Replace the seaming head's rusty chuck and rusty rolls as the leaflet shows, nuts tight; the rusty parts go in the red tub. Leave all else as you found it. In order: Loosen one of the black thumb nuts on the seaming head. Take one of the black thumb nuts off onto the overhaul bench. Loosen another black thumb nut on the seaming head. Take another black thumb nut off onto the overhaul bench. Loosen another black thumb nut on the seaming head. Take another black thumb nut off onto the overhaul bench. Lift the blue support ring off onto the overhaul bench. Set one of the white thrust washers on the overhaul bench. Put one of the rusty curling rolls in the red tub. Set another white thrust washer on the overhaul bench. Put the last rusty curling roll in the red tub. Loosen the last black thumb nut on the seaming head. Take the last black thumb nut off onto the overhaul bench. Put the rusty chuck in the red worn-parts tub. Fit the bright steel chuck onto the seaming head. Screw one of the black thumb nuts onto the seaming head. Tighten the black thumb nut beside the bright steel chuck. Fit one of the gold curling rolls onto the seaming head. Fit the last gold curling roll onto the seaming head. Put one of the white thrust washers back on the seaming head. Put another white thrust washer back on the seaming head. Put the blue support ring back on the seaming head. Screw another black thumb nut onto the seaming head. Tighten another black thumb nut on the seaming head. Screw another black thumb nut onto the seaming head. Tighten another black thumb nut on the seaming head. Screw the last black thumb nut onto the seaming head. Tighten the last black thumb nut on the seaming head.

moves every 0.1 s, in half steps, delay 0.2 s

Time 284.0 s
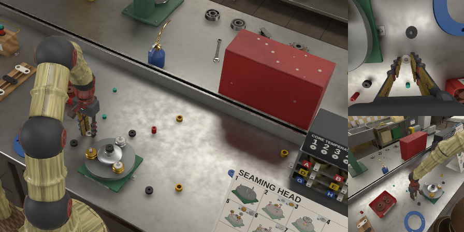C547 R436859561500600500413500550028e433709494

hold
hold
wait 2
R501476498500494500500
R501452498500484500500
R500420500502460501500
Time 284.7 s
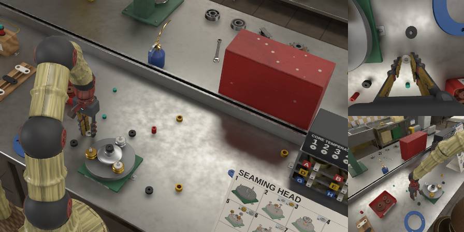C547 R436859561500600500413500550027e433708494

R499404497500434500500
R501390498500416500500
R500390494498408499500
R504400478500404500500
R506420457500402500500
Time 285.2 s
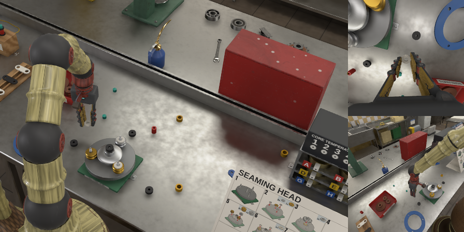C547 R436838561500600501400500503027e432697482

R514450426500402500500
R517476403498404499500
R518494389498406499500
R518496389499408497500
R520498390499410497500
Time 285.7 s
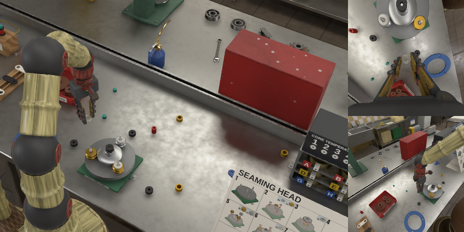C547 R439825545499600501431500428027e433688463

R518500400498414499500
R513510428498432499500
R507518460500450500500
R502524484498474499500
R500522494
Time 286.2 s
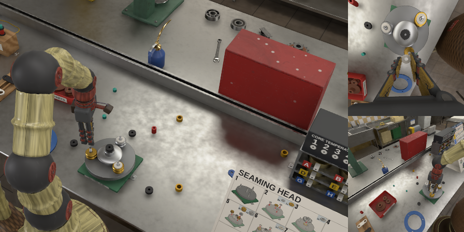C547 R443827523500600501493501400027e433684449

R499512497
R500502496502500501500
hold
hold
R501496498
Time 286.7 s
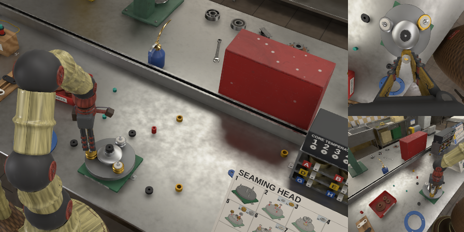C547 R443831522500600500500500400027e433685451

hold
hold
R500496500
hold
hold
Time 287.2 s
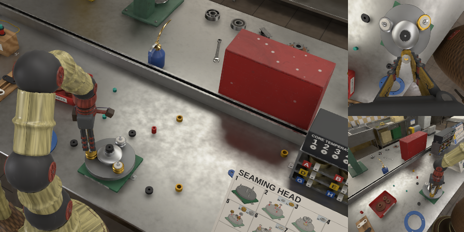C547 R444831522500600500500500400027e433685451

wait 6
R500498496
hold
hold
hold
R500498496
R500500494
R500502494
R500504494
R501514496
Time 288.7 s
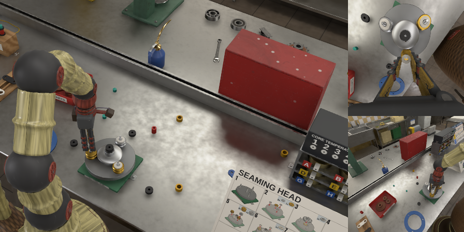C547 R443831522500600500500500400027e433685451

R501524496
R500526496
R499522497
R499516497
R500512496
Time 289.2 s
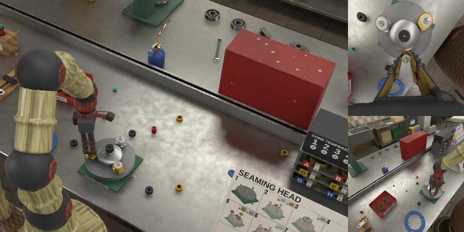C547 R444836522500600500500500400027e434687455

R500506496
hold
hold
R501500496500500500523
hold
hold
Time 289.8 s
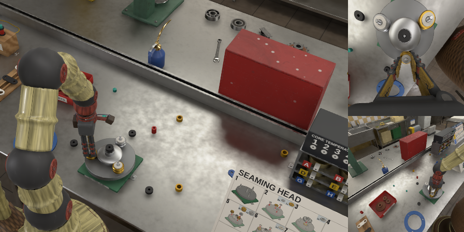C547 R443838522500600500500500400027e434688457

hold
hold
hold
R500498496
hold
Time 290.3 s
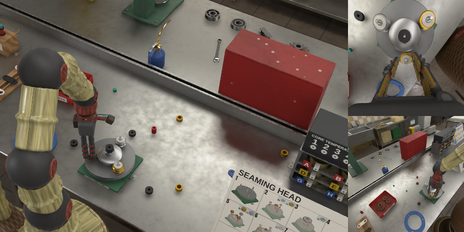C547 R444839522500600500500500400050e434688457

R499486497
R499468497
R498448499500504500500
R498436499500512500500
R480442512500528500500
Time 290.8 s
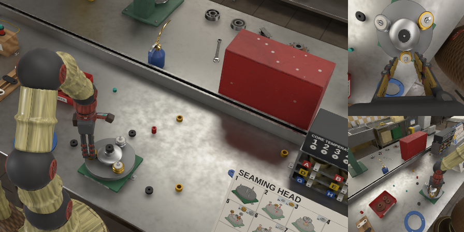C547 R443834521500600500500500400050e434686453

R450460530500546500500
R423478547500560500500
R412490555497562501500
R409496557499562502500
R409496557501562503500
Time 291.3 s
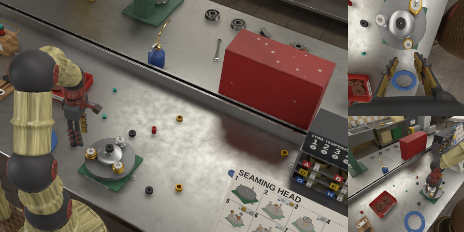C547 R433825528501600501466501406050e431684451

R410498555501562503500
R410498555501562503500
R416516551501566503500
R427544542502572501500
R450574528502574501500
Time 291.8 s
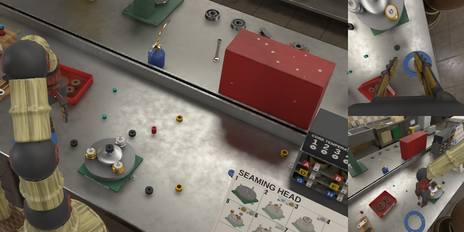C547 R408826544501600500419500441050e422689465

R476594512501568503500
R495594502501558503500
R503582497501548503500
R502560494502534501500
R502542494502518501500
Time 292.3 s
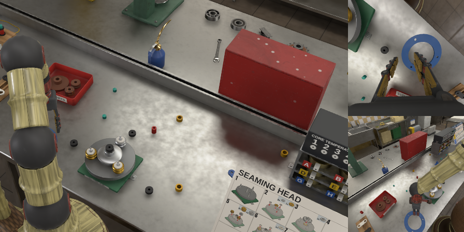C547 R401845548501600499401500488050e417697478

R500524496
hold
R501500498
hold
hold
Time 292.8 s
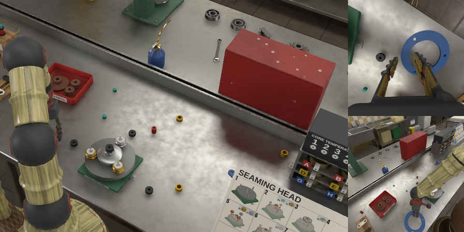C547 R401853548500600500400500500050e416702484

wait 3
R500504500
R500514500
R500518500
R499516497
R499514497
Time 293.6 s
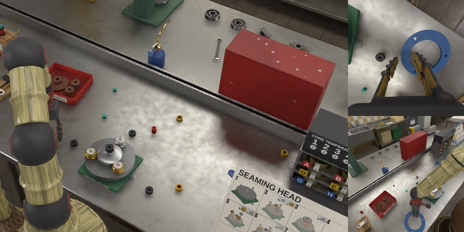C547 R401856548500600500400500499050e415704486

R500514496
R501508496
hold
hold
R501498498500500500474
